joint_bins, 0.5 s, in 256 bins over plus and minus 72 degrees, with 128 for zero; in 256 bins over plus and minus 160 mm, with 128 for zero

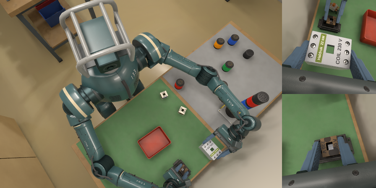R joints 68 17 -52 59 -88 80 -57, 597 -21 47, 1 69 -72, 100 -1 1, 35. L joints 77 28 -48 58 -78 92 -62, 599 135 142, 0 -72 -70, -100 0 -1, 76. Torso joints 261. Base. Camera 409 -117 1006, -25 19 -95, 64 77 -2

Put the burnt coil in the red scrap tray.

130 129 128 131 129 130 131 0 128 128 128 128 128 128 128 153 128 128 128 128
